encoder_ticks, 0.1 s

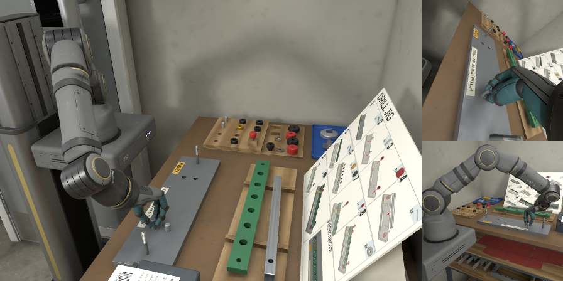R joints 58 47 3 78 35 76 -129, 380 -298 40, 2 5 -100, 53 85 5, 4, tips 12 31 105, 20 50 106, 5 46 105. Torso joints 519. Base. Camera 666 -793 534, -25 84 -48, 96 26 -4
2707,2582,2079,2941,2446,2917,582,4,12,31,105,20,50,106,5,46,105,519,0,0,2048

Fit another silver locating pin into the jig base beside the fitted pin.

2707,2590,2080,2943,2447,2907,576,0,12,38,103,19,45,104,5,44,104,519,0,0,2048
